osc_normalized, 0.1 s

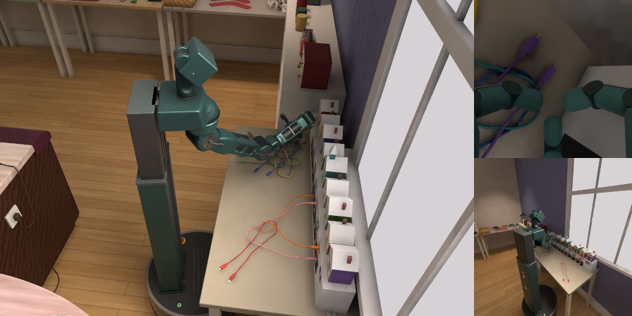R 558 388 68, 32 54 -78, 94 -10 31, 21, tips 0 -19 136, 16 9 136, -16 9 137. Base. Camera 105 -1119 1309, 7 74 -67, 100 -8 2

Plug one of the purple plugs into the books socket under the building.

[-0.001, 0.000, -0.025, 0.000, 0.000, 0.000, 0.71, 0.000, 0.000, 0.000, 0.000, 0.000, 0.000, 0.000, 0.000, 0.000, 0.000, 0.000, 0.000]
